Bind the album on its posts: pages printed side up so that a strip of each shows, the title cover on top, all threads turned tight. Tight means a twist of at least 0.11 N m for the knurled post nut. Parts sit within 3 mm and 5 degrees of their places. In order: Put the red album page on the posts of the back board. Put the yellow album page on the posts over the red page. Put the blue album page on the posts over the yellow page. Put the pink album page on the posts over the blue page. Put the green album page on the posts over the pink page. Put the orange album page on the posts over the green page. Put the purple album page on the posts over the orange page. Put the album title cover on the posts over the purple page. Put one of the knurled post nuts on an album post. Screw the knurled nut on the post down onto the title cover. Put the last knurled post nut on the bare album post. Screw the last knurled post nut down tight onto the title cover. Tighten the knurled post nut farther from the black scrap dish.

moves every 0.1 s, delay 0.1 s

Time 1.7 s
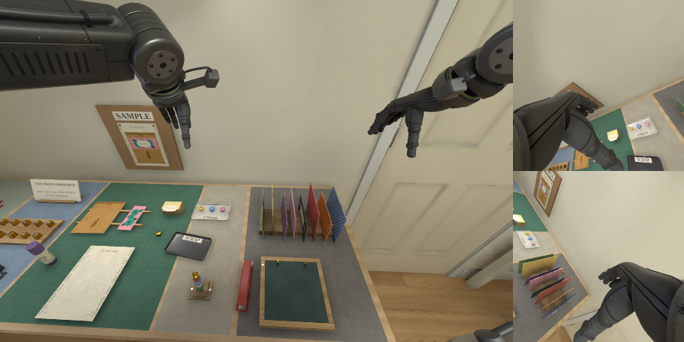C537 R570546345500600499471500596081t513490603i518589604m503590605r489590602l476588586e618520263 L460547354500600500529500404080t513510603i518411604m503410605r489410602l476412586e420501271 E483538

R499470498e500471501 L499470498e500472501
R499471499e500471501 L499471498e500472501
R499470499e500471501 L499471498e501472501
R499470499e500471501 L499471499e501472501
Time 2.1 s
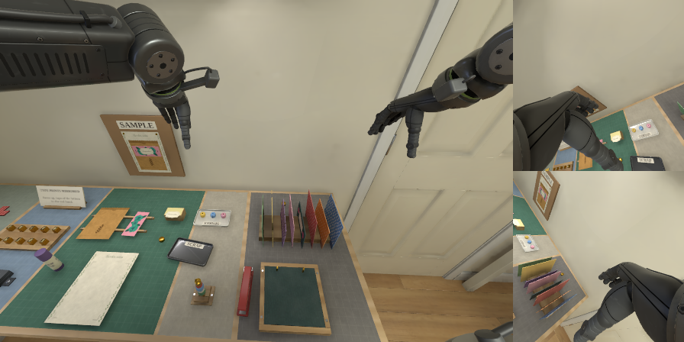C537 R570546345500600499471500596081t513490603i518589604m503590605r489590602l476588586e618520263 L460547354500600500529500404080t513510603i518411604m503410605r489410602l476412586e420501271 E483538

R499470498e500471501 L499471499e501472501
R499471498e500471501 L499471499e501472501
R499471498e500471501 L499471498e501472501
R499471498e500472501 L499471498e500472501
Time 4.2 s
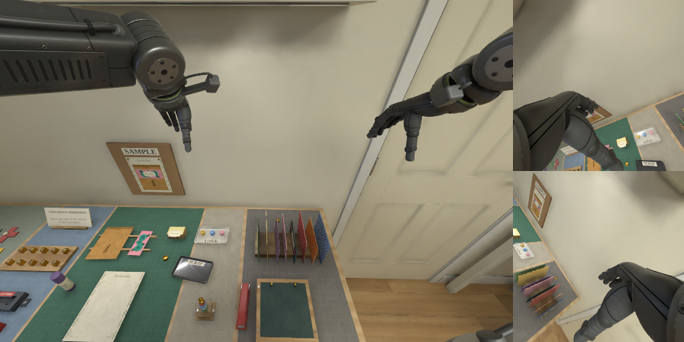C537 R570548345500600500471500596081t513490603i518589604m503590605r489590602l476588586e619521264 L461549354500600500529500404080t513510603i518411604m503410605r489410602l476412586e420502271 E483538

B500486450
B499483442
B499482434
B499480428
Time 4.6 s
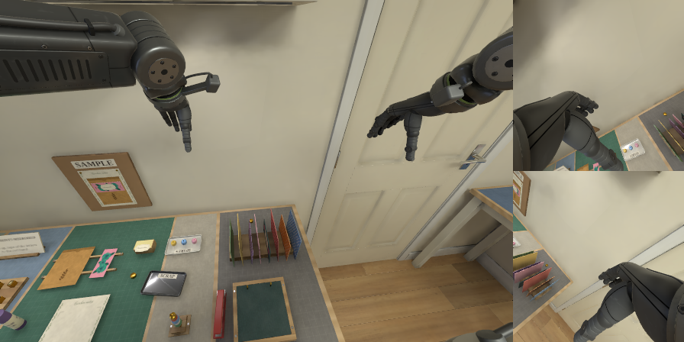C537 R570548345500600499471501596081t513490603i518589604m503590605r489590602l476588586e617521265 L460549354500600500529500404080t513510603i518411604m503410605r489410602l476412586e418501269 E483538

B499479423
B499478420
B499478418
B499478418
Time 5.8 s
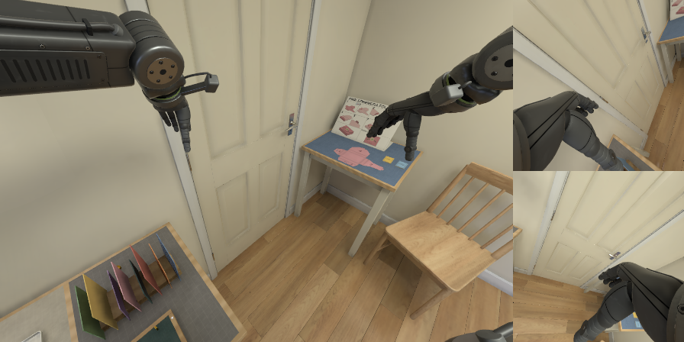C537 R570548345500600500471500596081t513490603i518589604m503590605r489590602l476588586e617520264 L460548354500600500529500404080t513510603i518411604m503410605r489410602l476412586e417501270 E483538

B500495482
hold
hold
hold
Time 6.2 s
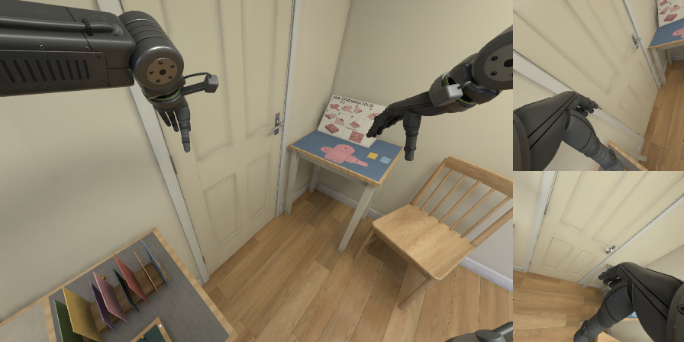C537 R570548345500600500471500596081t513490603i518589604m503590605r489590602l476588586e618520263 L460548354500600500529500404080t513510603i518411604m503410605r489410602l476412586e419502271 E483538

hold
hold
hold
E509502
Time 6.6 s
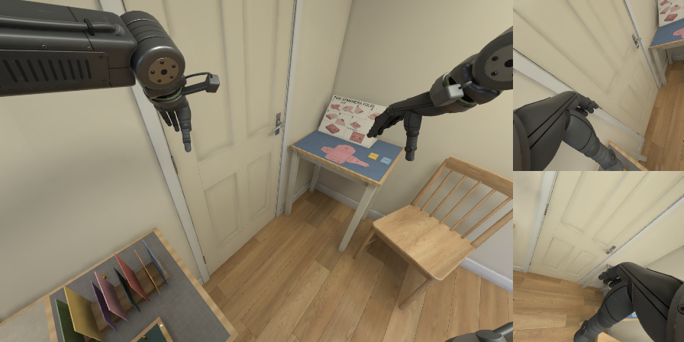C537 R570548345500600499471500596081t513490603i518589604m503590605r489590602l476588586e619521263 L460548354500600500529500404080t513510603i518411604m503410605r489410602l476412586e420502271 E483538

E533506
E567511
E600517
E624521
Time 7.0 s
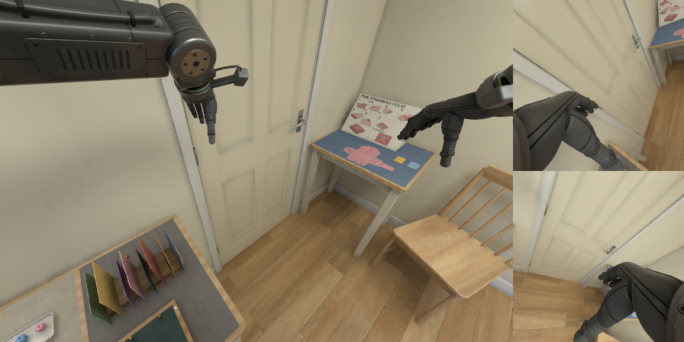C539 R587547333500600500486500599081t513490603i518589604m503590605r489590602l476588586e622520244 L480548359500600500514500401080t513510603i518411604m503410605r489410602l476412586e427501284 E492539

E632523
E625521
E601517
E566511
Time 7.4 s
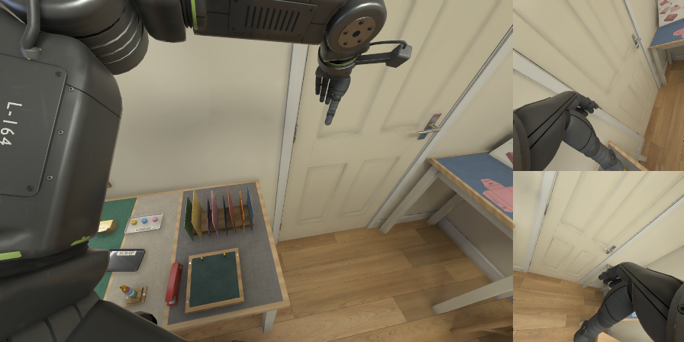C544 R626546276500600500539500592081t513490603i518589604m503590605r489590602l476588586e611518182 L548546353500600500461500408080t513510603i518411604m503410605r489410602l476412586e463499316 E523544

hold
hold
hold
hold
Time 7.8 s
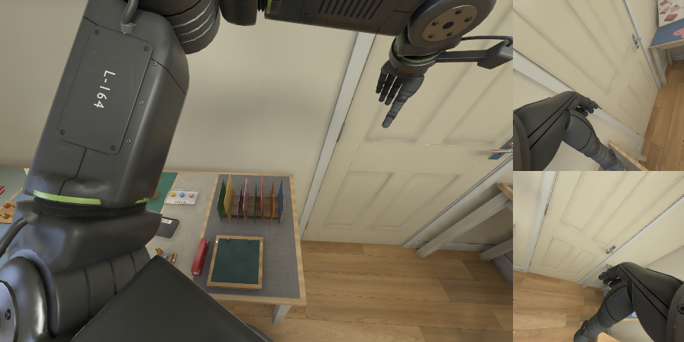C546 R632545255500600500554500584081t513490603i518589604m503590605r489590602l476588586e600518164 L567546344500600500447500415080t513510603i518411604m503410605r489410602l476412586e478499321 E533546

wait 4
Li501500500r500513501l500504502
Li502500500m501500500r500537494l502524506
Lm502500500r502553471l505549493
Lr502542456l506551470
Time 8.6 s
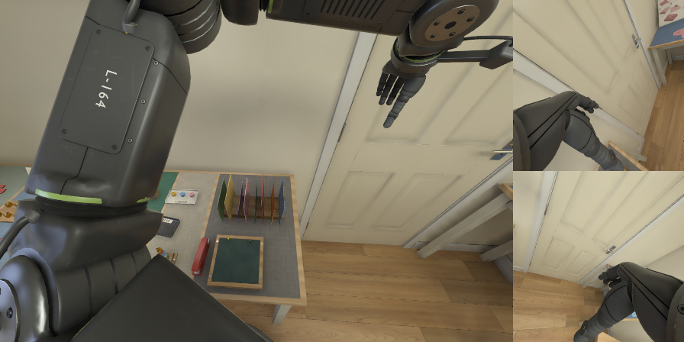C546 R632545255500600500554500584081t513490603i518589604m503590605r489590602l476588586e600518164 L567546344500600500446500416080t513510603i519411604m504410605r489435601l477426591e478499321 E533546

Ll504531460
Ll502508472
hold
L497500500t500499500i500504501m500502500r500500496l500499496
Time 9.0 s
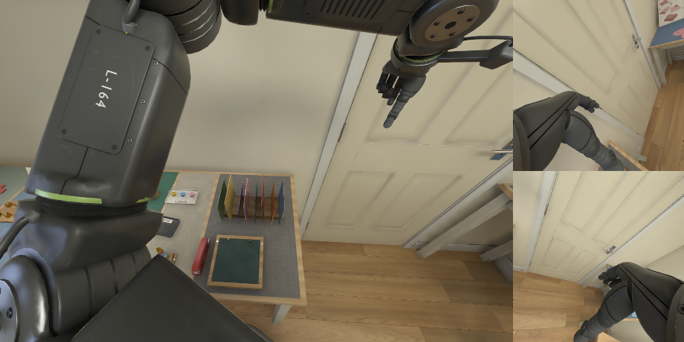C546 R632545255500600500554500584081t513490603i518589604m503590605r489590602l476588586e600518164 L567546344500600500446500416080t513511603i520411604m505410605r491467559l482468553e478499322 E533546

L488512499504504502500t500493501i500510501m500507500
L476527497509509504500t500489501i500514501m500512500
L465541496514514506500t500485501i500512500m500512500
L459548495516517507500t500487500i500511500m500512500e471501508
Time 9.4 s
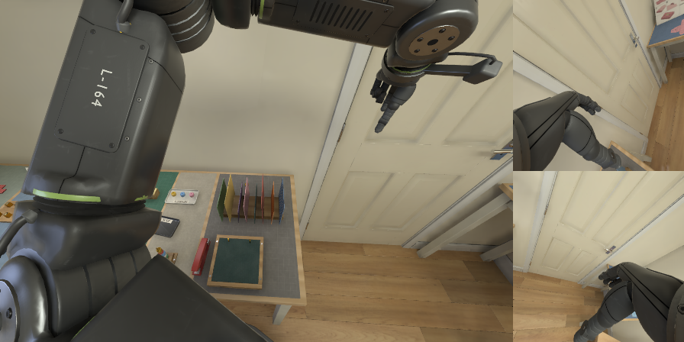C546 R632545255499600500554500584081t513490603i518589604m503590605r489590602l476588586e600518164 L563551344497600505442503418069t513502604i520423606m505419605r491467556l482467551e475499322 E533546

L457551495516518507500t500488500i500511500m500512500e473502508
L457552495516518507500t500487500i500512500m500512500e476504508
L458553496516517508500t500487500i500512500m500512500e478513513
L458554497516517508500t500489500i500505500m500512500e478524521
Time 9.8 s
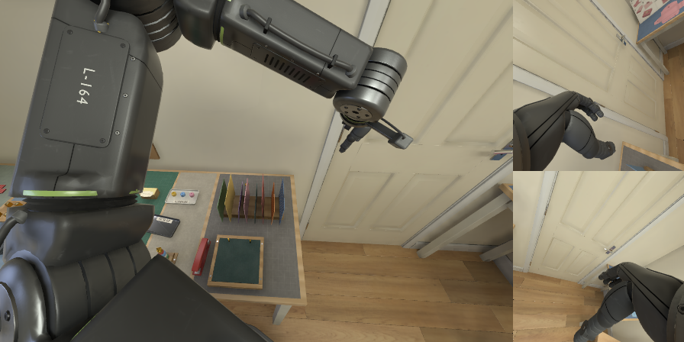C546 R632545255499600500554500584081t513490603i518589604m503590605r489590602l476588586e600518164 L551566344493597524428512432039t513487605i520436606m505434605r491467556l482467551e467500325 E533546

L459555498516517508500t500495500i500506500m500505500e476538528
L459555499516517507500t500497500m500505500e477542528
L460555500515516506500t500499500i500502500m500501500e475550528
L461555500515516506500t501488497i500506498m500508498r500499498l501500498e476550525
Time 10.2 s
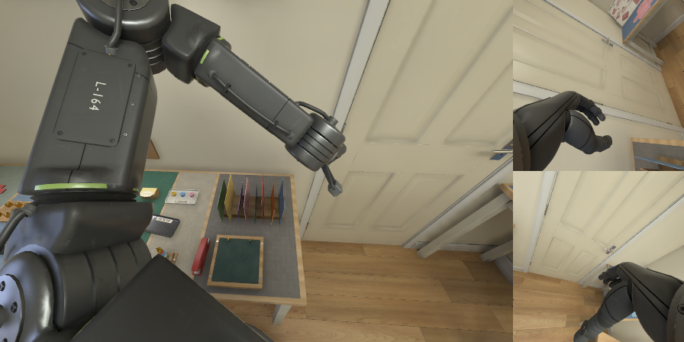C546 R632545255499600500554500584081t513490603i518589604m503590605r489590602l476588586e600518164 L538583344491590542416515449024t513479605i520444606m505442605r491467556l482467551e459509332 E533546

L462555501515516506500t500499500i500501500m500501500r500500499l500500499e474557522
L462556501515516506500t501490497i500506498m500505498r500500499l500500499e467565519
L462557502515515506500t499504501i500498501m500498501r500500501l500500501e461573514
L462557504515515506500e454574507
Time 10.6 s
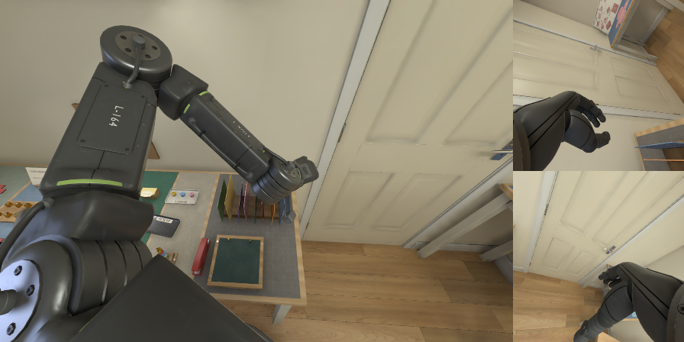C546 R632545255499600500554500584081t513490603i518589604m503590605r489590602l476588586e600518164 L527600345494582557407516467012t513472603i520448604m505447604r491466555l482467549e451525339 E533546

Re501500501 L463557506515514506500e452572499
L463558506515514506500e451567491
L464558506514514506500e451561484
L464558507514514506500e454554479
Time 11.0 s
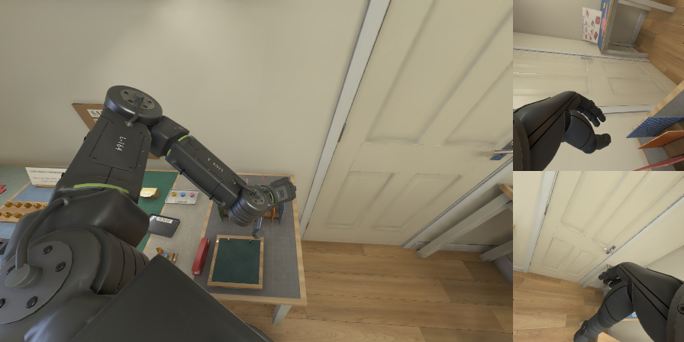C546 R632545255499600500554500584081t513490603i518589604m503590605r489590602l476588586e601518164 L517618347498572570402514483019t512477604i520445606m505445605r491466556l482467550e437548340 E533546

L464558507514515506500e457548475
L464558507514515506500e464541475
L471545505511511505500e474530480
L481528502507507504500
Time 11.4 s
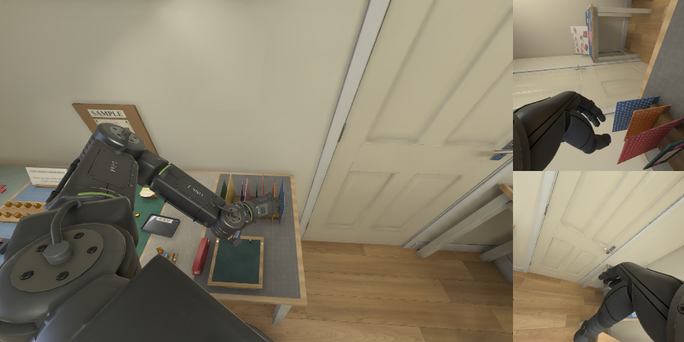C546 R632545255500600500554500584081t513490603i518589604m503590605r489590602l476588586e601519164 L507636350505561579400509500019t512477604i520445606m505445605r491466556l482467550e424564334 E533546

hold
hold
hold
hold
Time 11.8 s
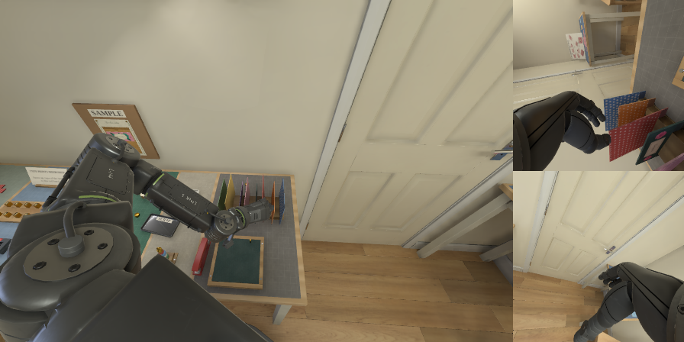C546 R632545255500600500554500584081t513490603i518589604m503590605r489590602l476588586e601518164 L504640350507557582400506505019t512477604i520445606m505445605r491466556l482467550e420568331 E533546

hold
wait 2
L499498499
hold
hold
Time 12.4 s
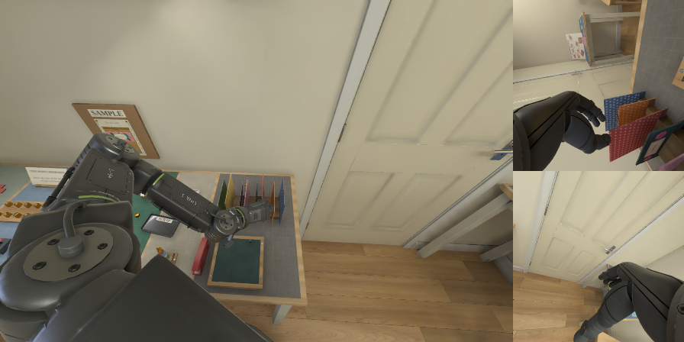C546 R632545255500600500554500584081t513490603i518589604m503590605r489590602l476588586e601518164 L504640350507557582400506505019t512477604i520445606m505445605r491466556l482467550e420568331 E533546

hold
L498506507501505495500
L497513514501509493500
L497517519500509493500
L499517520
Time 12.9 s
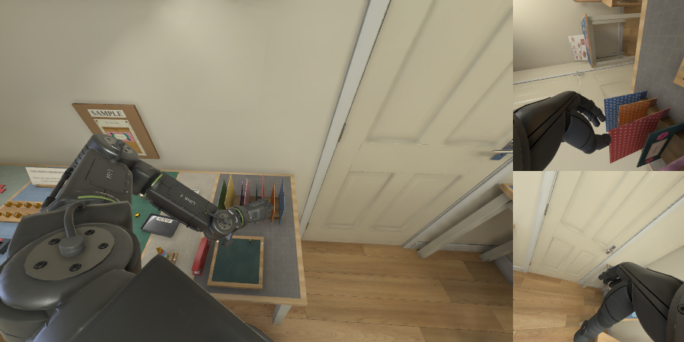C546 R632545255500600500554500584081t513490603i518589604m503590605r489590602l476588586e601518164 L504641352512556582401509508019t512477604i520445606m505445605r491466556l482467550e419568330 E533546

L501514518
L502511514t500497500i500503500m500503500
L502506508t500495500i500506500m500505500
L501503504m500505500
